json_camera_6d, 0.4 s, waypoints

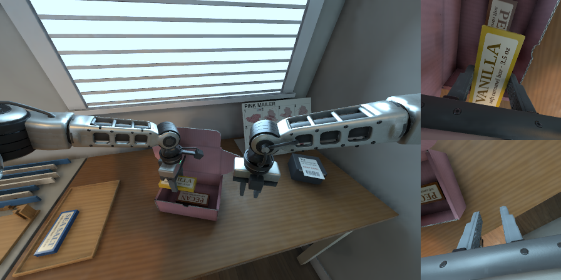R 118 161 431, 0 80 61, 99 10 -13, 30. L -121 153 517, -1 80 60, -16 59 -79, 51. Base. Camera 545, 0 -80 -59
{"right": {"position": [0.118, 0.161, 0.431], "rotation": [0.166, -0.597, 0.785, 0.986, 0.097, -0.135], "gripper": 0.030}, "left": {"position": [-0.121, 0.153, 0.517], "rotation": [0.987, 0.101, -0.122, -0.158, 0.591, -0.791], "gripper": 0.051}, "base": [0.000, 0.000, 0.000]}

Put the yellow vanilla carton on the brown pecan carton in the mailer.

{"right": {"position": [0.118, 0.161, 0.431], "rotation": [0.166, -0.597, 0.785, 0.986, 0.097, -0.134], "gripper": 0.031}, "left": {"position": [-0.074, 0.201, 0.548], "rotation": [0.987, 0.098, -0.124, -0.158, 0.591, -0.791], "gripper": 0.049}, "base": [0.000, 0.000, 0.000]}
